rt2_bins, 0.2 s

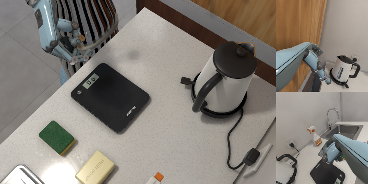R 416 -302 263, 59 54 -60, 57 -81 -17, 0, tips 23 81 83, 19 90 128, 7 69 82, -10 63 72, -22 61 63. L 475 128 298, 39 -67 -63, -90 -42 -12, 108, tips 16 -23 126, 25 -155 127, 7 -155 127, -11 -156 122, -28 -156 103. Camera 789 -546 874, -29 35 -89, 78 63 -1

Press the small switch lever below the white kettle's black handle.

0 142 146 119 106 123 142 255 128 128 128 129 128 128 128 128 128 128 128 128 128 128 128 128 128 128 128 128 128 0 128 128 128 128 128 128 128 128 128 128 128 128 128 128 128
